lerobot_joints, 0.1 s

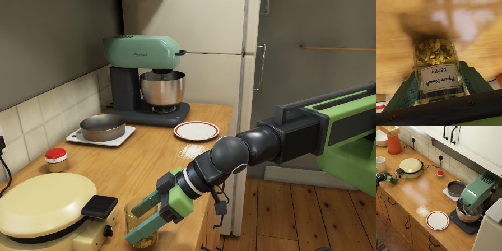R joints -90 95 -31 -49 42, 156 783 968, 40 65 -65, -86 52 0, 69. Torso joints 633. Camera -338 957 1417, 78 -49 -39, -53 -85 -1
{"j1.pos": -89.5, "j2.pos": 95.5, "j3.pos": -31.2, "j4.pos": -49.0, "j5.pos": 42.4, "grip.pos": 63, "t1.pos": 633.5}

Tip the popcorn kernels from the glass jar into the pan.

{"j1.pos": -90.9, "j2.pos": 71.2, "j3.pos": -37.9, "j4.pos": -45.3, "j5.pos": 48.1, "grip.pos": 54, "t1.pos": 633.6}
